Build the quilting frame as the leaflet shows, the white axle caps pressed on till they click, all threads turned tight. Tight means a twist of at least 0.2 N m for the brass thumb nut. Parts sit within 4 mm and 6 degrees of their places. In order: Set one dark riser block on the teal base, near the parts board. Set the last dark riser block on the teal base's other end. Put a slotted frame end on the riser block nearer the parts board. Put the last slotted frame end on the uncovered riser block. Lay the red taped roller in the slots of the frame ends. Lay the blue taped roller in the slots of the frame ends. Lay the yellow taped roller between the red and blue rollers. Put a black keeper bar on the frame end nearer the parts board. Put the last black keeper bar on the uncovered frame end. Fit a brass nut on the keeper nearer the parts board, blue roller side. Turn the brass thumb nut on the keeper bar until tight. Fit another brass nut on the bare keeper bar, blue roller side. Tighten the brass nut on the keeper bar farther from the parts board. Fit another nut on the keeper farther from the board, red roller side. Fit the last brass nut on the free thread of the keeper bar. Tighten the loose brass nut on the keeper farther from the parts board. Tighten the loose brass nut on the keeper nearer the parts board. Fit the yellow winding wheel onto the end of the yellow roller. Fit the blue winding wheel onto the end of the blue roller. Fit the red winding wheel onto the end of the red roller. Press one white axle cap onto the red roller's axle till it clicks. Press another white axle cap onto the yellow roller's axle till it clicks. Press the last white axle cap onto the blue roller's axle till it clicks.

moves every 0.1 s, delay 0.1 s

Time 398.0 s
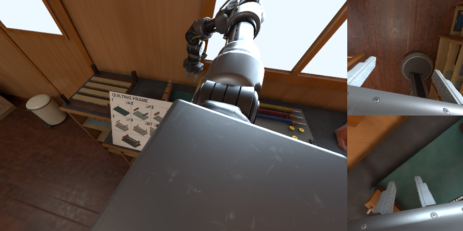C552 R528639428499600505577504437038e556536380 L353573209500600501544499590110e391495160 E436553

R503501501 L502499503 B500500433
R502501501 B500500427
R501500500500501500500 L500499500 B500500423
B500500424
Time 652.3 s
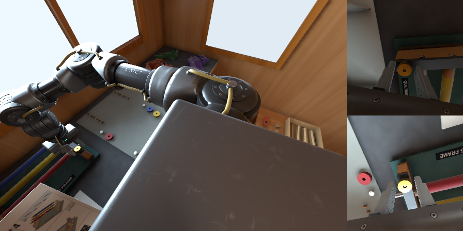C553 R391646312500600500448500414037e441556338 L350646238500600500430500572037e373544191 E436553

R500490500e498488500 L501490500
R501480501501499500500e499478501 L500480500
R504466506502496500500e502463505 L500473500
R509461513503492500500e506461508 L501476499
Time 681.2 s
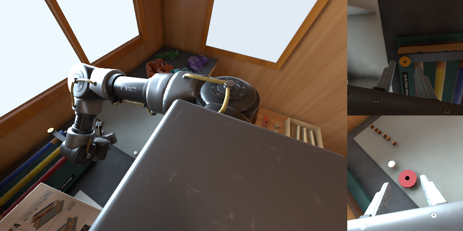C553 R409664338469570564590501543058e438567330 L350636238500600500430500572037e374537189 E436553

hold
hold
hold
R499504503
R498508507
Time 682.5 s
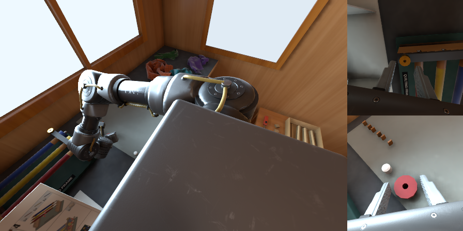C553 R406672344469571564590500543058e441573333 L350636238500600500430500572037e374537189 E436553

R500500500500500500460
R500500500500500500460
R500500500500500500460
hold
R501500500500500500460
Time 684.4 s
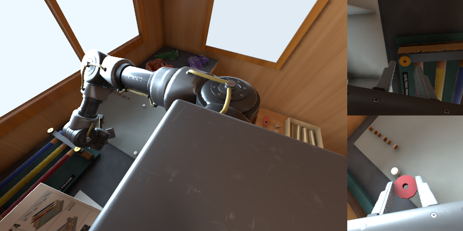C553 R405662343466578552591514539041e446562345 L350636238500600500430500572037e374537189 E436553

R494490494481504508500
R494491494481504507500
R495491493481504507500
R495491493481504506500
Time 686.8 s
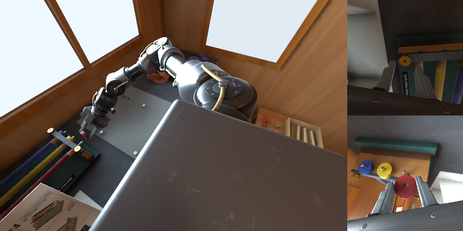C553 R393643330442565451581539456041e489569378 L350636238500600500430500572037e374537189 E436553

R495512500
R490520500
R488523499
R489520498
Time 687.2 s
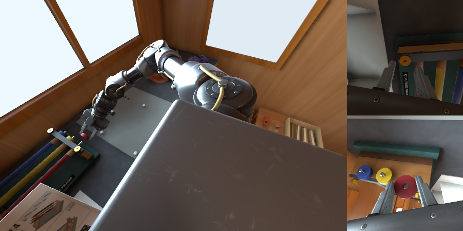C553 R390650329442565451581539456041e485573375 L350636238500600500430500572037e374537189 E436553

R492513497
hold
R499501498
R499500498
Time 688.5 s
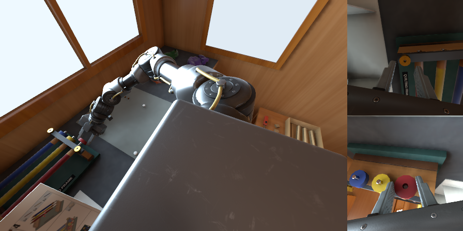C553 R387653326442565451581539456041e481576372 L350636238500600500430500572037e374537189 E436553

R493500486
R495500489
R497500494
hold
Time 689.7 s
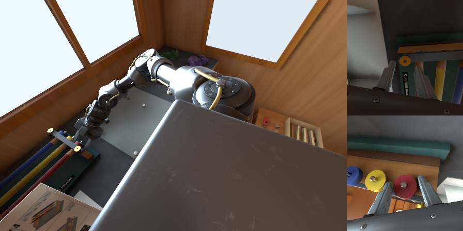C553 R384654321442565452581539456050e478577370 L350636238500600500430500572037e374537189 E436553

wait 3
R506494505
R512488511501500499500
R522481522504500498500e519477517
R530480529508500496500e523470519
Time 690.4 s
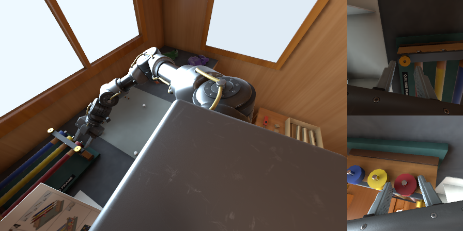C553 R386651323442566452581539456050e480575372 L350636238500600500430500572037e374537189 E436553

R532487533513500494500e521470516
R530497532516500493483e512475510
R527505532518500492500
R526508531519500491500
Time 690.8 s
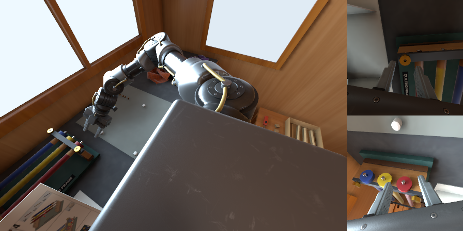C553 R399647337448578465584540463043e488562379 L350636238500600500430500572037e373537189 E436553

R525508532519500490500
R525508531519500490500
R526509532519500490500
R526509531518500491500e495487499
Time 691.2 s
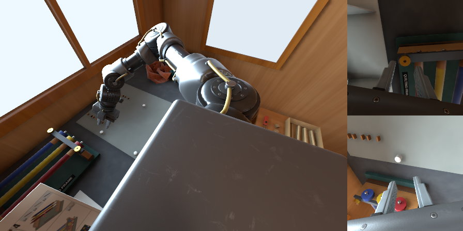C553 R408649348457589484588538471033e489558380 L350636238500600500430500572037e374537189 E436553

R527510532518500491500
R525508531519500490500
R526508532519500490500
R526508531519500490500
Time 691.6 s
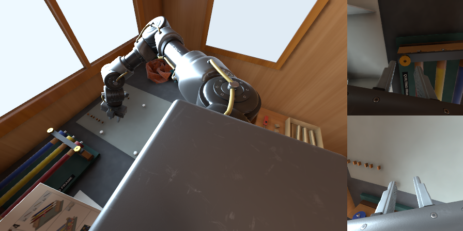C553 R419653362470595511593531481033e486553379 L350635238500600500430500572037e374536189 E436553

R527509532518500490500
R526509531518500490500
R526509531518500490500e489508494
R526509531518500489500e490513495
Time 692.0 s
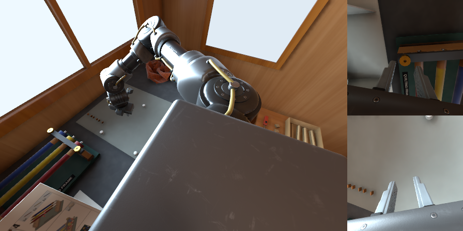C553 R429656373481593531596524488033e483554378 L350635238500600500430500572037e374536189 E436553

R526509531518501489500e487515492
R526509531518501489500e485513492
R525510530518500490500e483514489
R525511529517500490500
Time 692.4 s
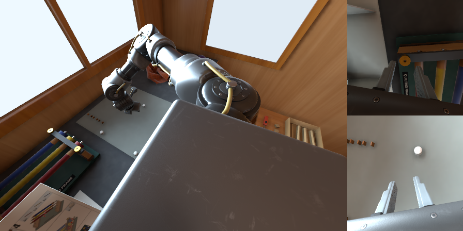C553 R439660385494585553599512491033e479559375 L350636238500600500430500572037e374537189 E436553

R522511525515500491500
R517509519511501493500
R510505511507501496500
hold
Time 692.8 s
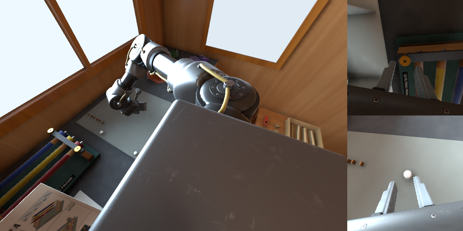C553 R448664396504572569600501493033e474566371 L350636238500600500430500572037e374537189 E436553

hold
hold
R500504503
R500508507
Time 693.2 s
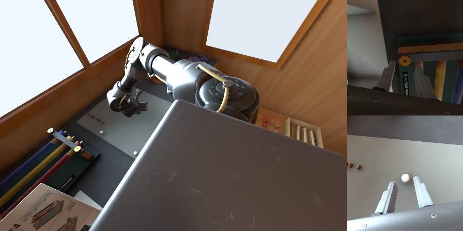C553 R449665397505571571600500492033e473567371 L350636238500600500430500572037e374537189 E436553

R501512512
R502515515e512514504
R502513513e514514505
R501510510e511511504
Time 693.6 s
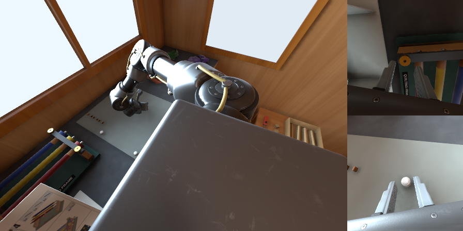C553 R449669401506571571600500492033e475570371 L350636238500600500431500572037e374537189 E436553

Re505504502
hold
R500499500
hold
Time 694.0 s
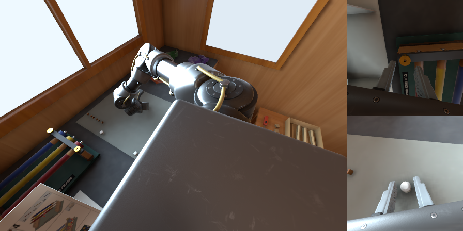C553 R449671403505571571600500492033e478572372 L350636238500600500431500572037e374537189 E436553

R500500500500500500467
hold
hold
hold
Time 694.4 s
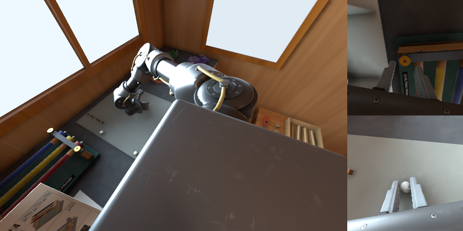C553 R449671403505571571600500492018e478572372 L350636238500600500430500572037e374537189 E436553

hold
hold
R499491498499500500500 L499499501500495500503
R497482496497500501500 L497499502500490500500
R490473488493501503500 L496499502500485500500
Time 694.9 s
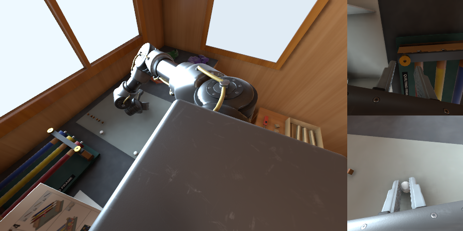C553 R449670403505571570600500492018e478572372 L350636238500600500429500571040e374537189 E436553

R484472480488502505500 L495499502500482500500
R478477473484502507500 L495500503500480500500
R476484470482503508500 L494501503500479500500
R475490469481503508500 L495501503500479500500
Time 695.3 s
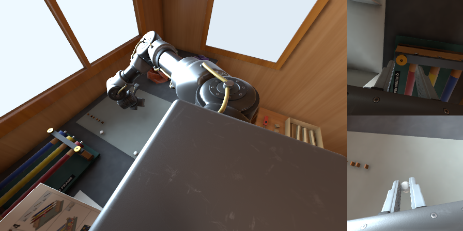C553 R443660396502581559599505490018e482563376 L348635239500600500415500552040e374538190 E436553

R474492470481503508500e504488503 L494501503500480500500
R474493469481503508500 L495502503500480501500
R474493468481503507500 L494502503500479501500
R475493468481504507500 L494502502500479500500
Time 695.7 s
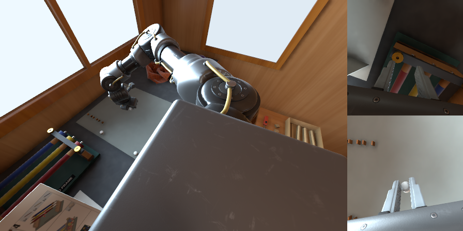C553 R432656382493594534598513483018e484558377 L345636240500600500403500523040e374542192 E436553

R474493468481504507500 L494502503500480500500
R475493469481504506500 L495502503500480500500
R475493469480503506500 L495502503500480500500
R475492468480503506500 L494502503500479500500
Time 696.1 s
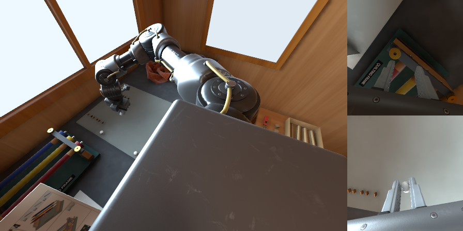C553 R422654370486599510595516474018e484559377 L343637241500600500400500494040e374545194 E436553

R474492468480504506500 L494503503500480501500
R474492468481504505500 L494503503500480501500
R475493468481503505500 L495503503500480500500
R475493468480503505500e493507496 L495503503500479500500
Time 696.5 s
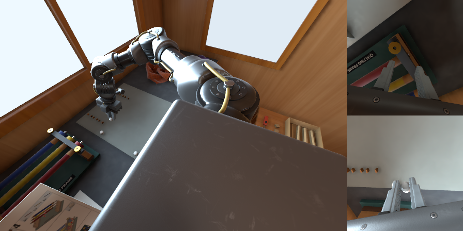C553 R411650357479596484592515465018e482562376 L340638243500600500406500466040e374548197 E436553

R475493469480504504500 L495503502500480500500
R475492469480504504500 L494503503500480500500
R475493469480503504500 L494503503500480500500
R475494470481503504500 L495504503500480500500
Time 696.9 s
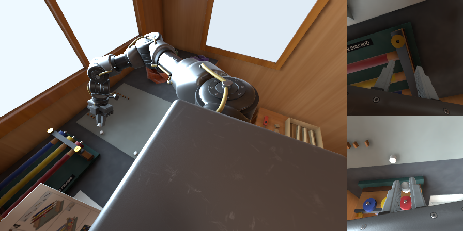C553 R402648346473589463590510458018e480564375 L339639244500600500417500444040e375550199 E436553

R476496470481502503500 L495504503500480500500
R480497474483502502500 L495505503500480500500e504503509
R483498479486502502500 L494506502500480500500
R491499488 L495505502500482501500
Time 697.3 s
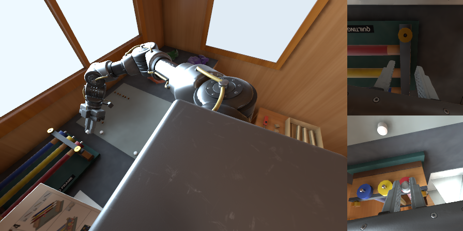C553 R392646334468574441588501453018e474572370 L336641245501600500439501421040e376552204 E436553

R497499495497501501500 L496504502500486501500
L498502501500492500500
hold
hold
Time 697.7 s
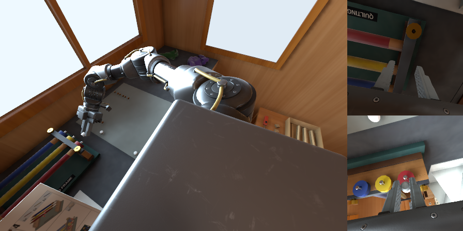C553 R391646331466570438588500452018e474573369 L335643245500600500452500412040e377554205 E436553

hold
R499505499 L500505500
R498510497501499500500 L500511500
R497515495 L501518500
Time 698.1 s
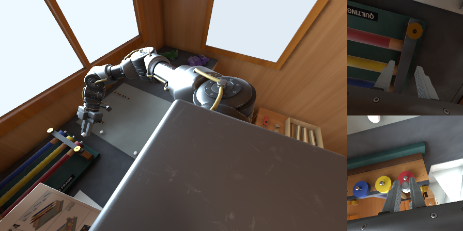C553 R390647331466571438588500452018e474574369 L335644246500600500452500412040e377555206 E436553

R496516494 L500520500
R496515494 L500519499
R497511495 L500515500
R498505497 L500508500
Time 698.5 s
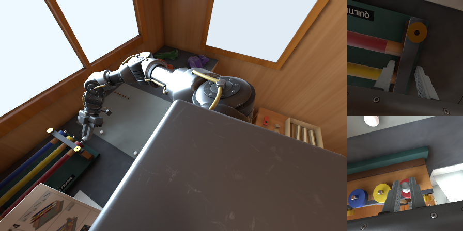C553 R389653329467571438588500453018e471577366 L335652245501600500452500412040e379561208 E436553

L500502500500500501460
R499500497 L500500500
R498500495 L501500500500500500500
R497500493
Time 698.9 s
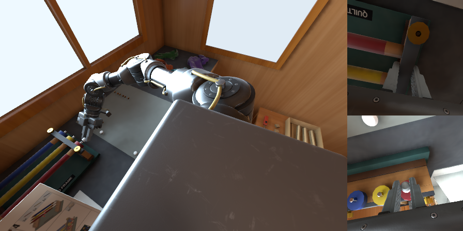C553 R388653328467571438588500453018e470578365 L335652245500600500452500412023e378561208 E436553

R497500495
R498500495
hold
hold
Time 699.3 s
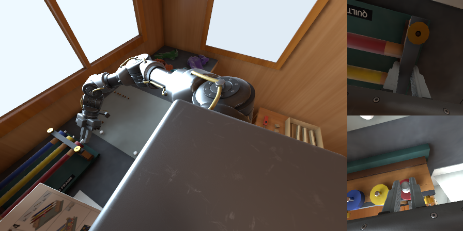C553 R387653326467571438588500453018e469578365 L335652246500600500452500412022e379561208 E436553

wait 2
R499500498
R497500494
R495500491 L502500502
R495500489 L503500505
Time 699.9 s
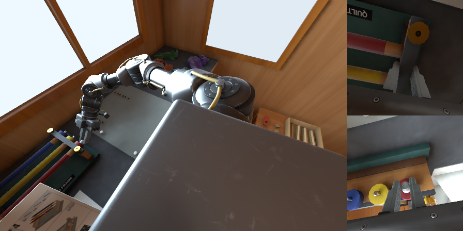C553 R387653325467571438588500452018e469578364 L335652245500600500452500412022e378561208 E436553

R493500486500500500500 L504500508
R492500484 L506500510
R491500483 L506500511
hold
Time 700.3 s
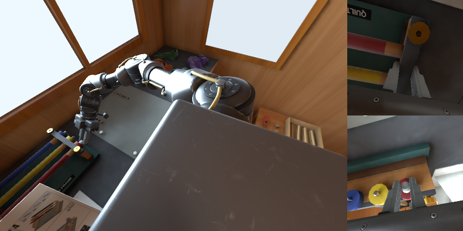C553 R386653325467573440587500452018e468578364 L334652245499600498452498412022e379561209 E436553

hold
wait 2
R494500488 L504500507
R496500493 L503500504
R498500496 L501500502
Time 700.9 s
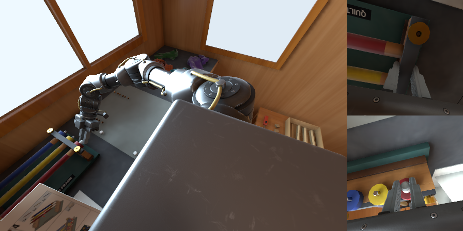C553 R386653325467573440588500452018e468578364 L334652245499600498452498412022e379561209 E436553

R500500499 L501500501
R501500501 L500500500
R502501503
hold
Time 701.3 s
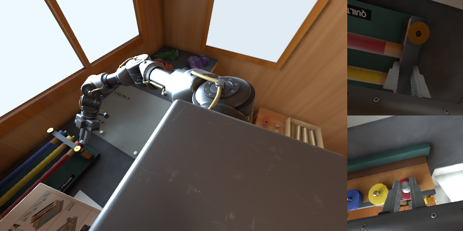C553 R387653325467571439588500452018e469578364 L335652246499600499452498412022e379561210 E436553

hold
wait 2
R501501502500500500516
hold
hold
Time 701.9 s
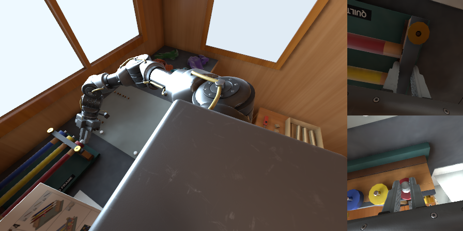C553 R387653325466571438588500452018e469579364 L335652246499600499452498412022e379561210 E436553

hold
hold
R500499499
hold
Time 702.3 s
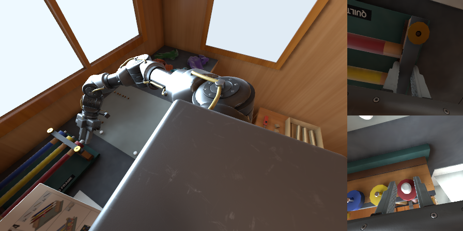C553 R387654326466571438588500452034e469579364 L335652245499600499452499412022e379561209 E436553

hold
hold
hold
hold
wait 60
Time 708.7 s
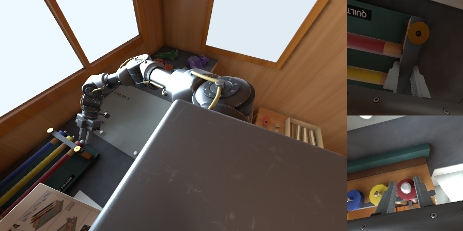C553 R387654326466571438588500452034e469579364 L335652245500600499452499412022e379561209 E436553

hold
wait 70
R503494506501499500500
R506488512503499501500
R508486516508497504500e512483514
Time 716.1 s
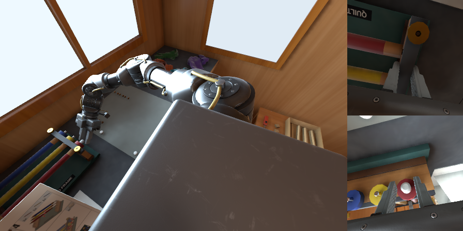C553 R388652327467572439588500453034e471577366 L335652245500600499452499412022e379561209 E436553

R508490514513495507500e513483514
R506496511517493508500
R504502507518493507500
R503505505518493506500
